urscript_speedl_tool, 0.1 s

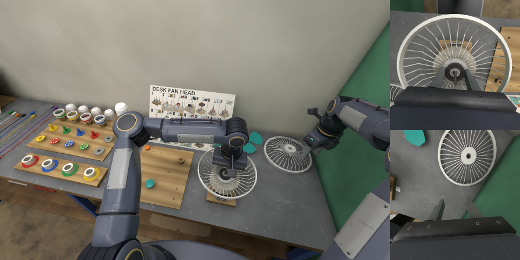R 450 541 403, 0 100 0, 95 0 31, 52. L 117 579 341, 0 100 0, -97 0 24, 47. Base. Camera 712, 0 71 70, 100 0 0

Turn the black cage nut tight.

speedl(in_tool([0.000, 0.000, 0.000, 0.00, 0.00, 0.00]), a=5) # right
rq_move(134) # right
speedl(in_tool([0.000, 0.000, 0.000, 0.00, 0.00, 0.00]), a=5) # left
rq_move(112) # left
set_base([0.000, 0.000, 0.00])
